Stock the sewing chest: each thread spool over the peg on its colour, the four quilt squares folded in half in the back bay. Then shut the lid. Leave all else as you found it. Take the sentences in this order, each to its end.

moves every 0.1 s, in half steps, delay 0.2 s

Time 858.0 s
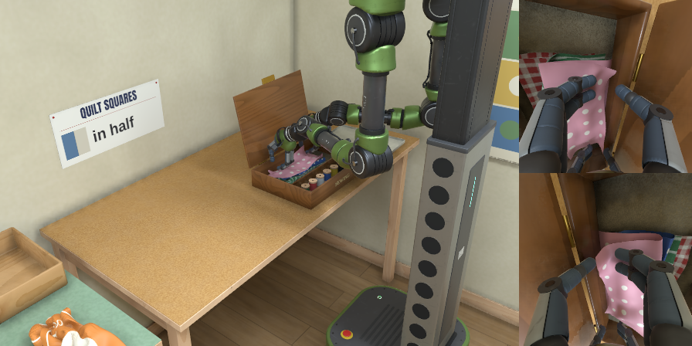C528 R538723718471593524571538440027t500477645i512521646m488521646e649670669 L508722682472593524429463560027t500523645i512479646m488479646e575670581

hold
R501488499 L500490500
R501478499 L500480500
R501462499 L500464500499500499500
R503452497499500499500 L501454499
R505444494496500496500 L507446495496500496500
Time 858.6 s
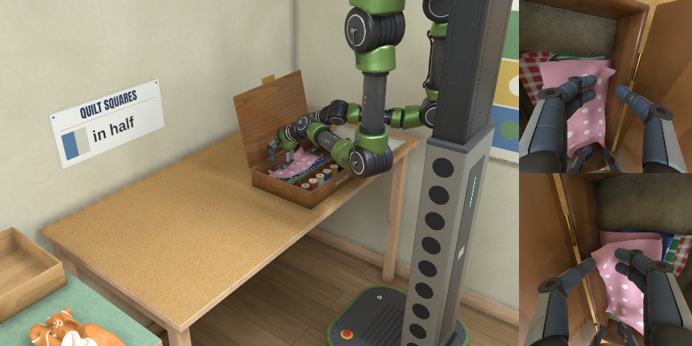C528 R538722718471593524571538440027t500477645i512521646m488521646e649670669 L508721682472593524429463560027t500523645i512479646m488479646e575670581

R510440492494500492500 L511444491494500492500
R514440488492500490500 L515444487492500490500
R518442484491500489500 L518448484491500489500
R525446479490500488500 L523452481490500488500
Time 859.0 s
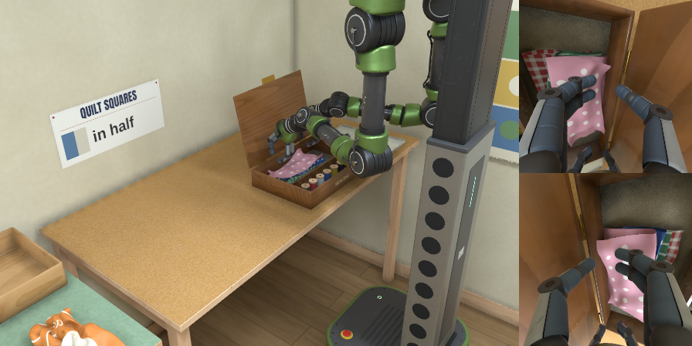C528 R539714717473594523571535440027t500477645i512521646m488521646e649670669 L509713682473594523428465560027t500523645i512479646m488479646e575670581

R527452476488500486500 L527456479488500486500
R527460476488500486500 L527464479490500488500
R523470481491500489500 L523472481491500489500
R516482485494500492500 L516482485
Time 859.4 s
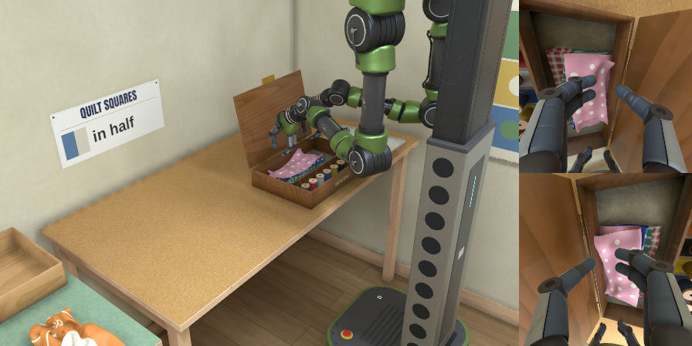C528 R542706714479596518573527438027t500477645i512521646m488521646e649670669 L512706679480596517426473562027t500523645i512479646m488479646e574670582

hold
hold
hold
hold
